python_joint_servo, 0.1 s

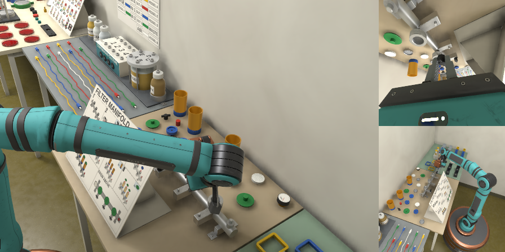R joints 81 2 98 30 93 -115, 257 -552 165, 47 28 -84, -52 86 0, 17. Base. Camera -437 -614 901, 79 12 -61, 19 -98 5
arm.servo_j([1.422, 0.042, 1.714, 0.527, 1.615, -2.006])
arm.gripper.move(0.017)
base.move(0.000, 0.000, 0.000)

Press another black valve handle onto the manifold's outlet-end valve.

arm.servo_j([1.457, 0.074, 1.770, 0.492, 1.567, -2.096])
arm.gripper.move(0.010)
